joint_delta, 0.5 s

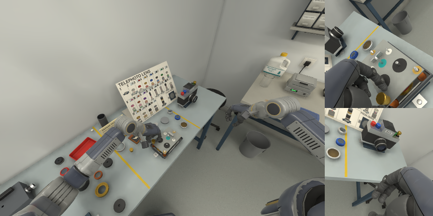R joints 86 73 -87 96 74 -58 -1, 484 -399 191, 0 0 -100, 99 17 0, 21, tips 14 29 124, 23 64 125, 7 65 125, -10 40 66, -21 39 60. L joints 26 39 -67 83 48 -64 -21, 493 -5 72, 0 0 -100, -49 87 0, 9, tips 5 -29 125, 26 -63 126, 7 -44 71, -10 -41 65, -22 -40 57. Torso joints 687. Base. Camera 114 -11 701, 70 -8 -71, -11 -99 0

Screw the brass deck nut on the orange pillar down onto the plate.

Rt500500500i500500501m500500500r500500500l500501499 L500500500500500500500491t510492498i491509498m500500499r500500500l500500500 B500500500
